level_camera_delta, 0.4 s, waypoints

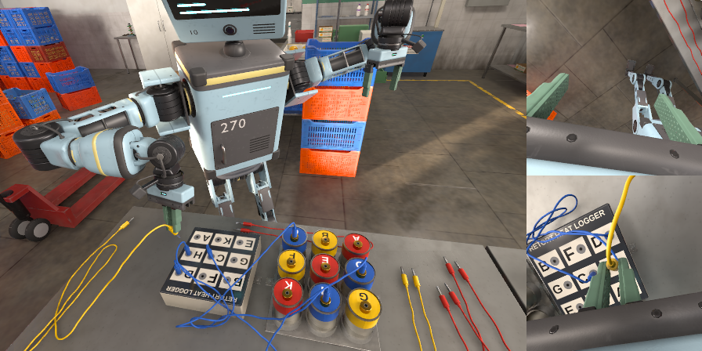R -261 498 478, -10 97 -24, -92 0 39, 12. L 363 271 833, 0 100 -1, -89 0 -45, 110. Base. Camera 710, -3 58 81, 100 4 0

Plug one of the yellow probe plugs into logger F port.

R562538454468505514488 L500500500501500500500 B499500500
